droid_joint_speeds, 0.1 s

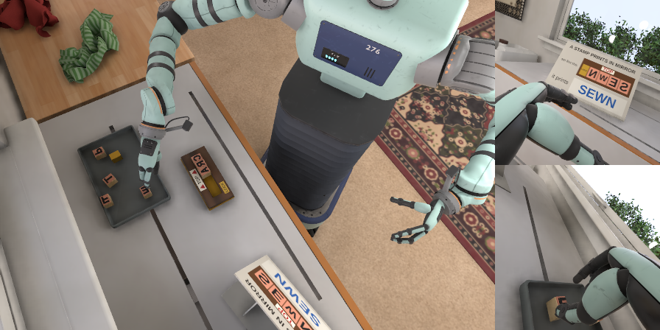R joints 21 62 -19 110 53 -50 39, 540 -314 856, 30 6 -95, 92 26 30, 22, tips 12 15 105, 12 63 105, 6 37 62. L joints -33 41 11 132 108 -27 17, 329 273 882, 33 -87 -36, -94 -33 -9, 81, tips 13 10 103, 18 -89 104, 3 -89 105. Torso joints 218. Base. Camera 731 44 1673, -39 -18 -90, -49 87 4

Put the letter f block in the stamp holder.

[0.48, 0.33, -0.50, -0.59, 0.83, 0.59, -1.41, 0.73, 0.000, 0.000, 0.000, 0.000, 0.000, 0.000, 0.000, 0.000, 0.000, 0.00, 0.00, 0.00, 0.00, 0.00, 0.00, 0.00, 0.00, 0.000, 0.000, 0.000, 0.000, 0.000, 0.000, 0.000, 0.000, 0.000, 0.000, 0.000, 0.000, 0.00]
